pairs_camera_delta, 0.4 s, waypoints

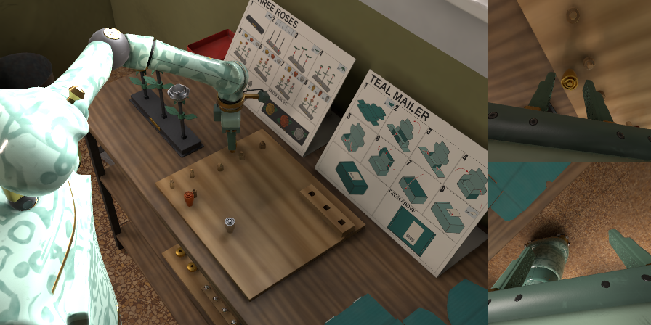R 176 438 824, 0 68 73, 17 72 -68, 110. L -32 -63 1524, 1 68 73, 0 73 -68, 42. Base. Camera 1127, -1 -68 -73

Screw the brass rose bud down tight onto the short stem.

R: position x=+0 y=+0 z=+0 | L: position x=+0 y=+8 z=+8 rotation rx=+0.0 ry=+0.1 rz=-0.1 | base forward=+0 left=+0 turn_left=+0.0
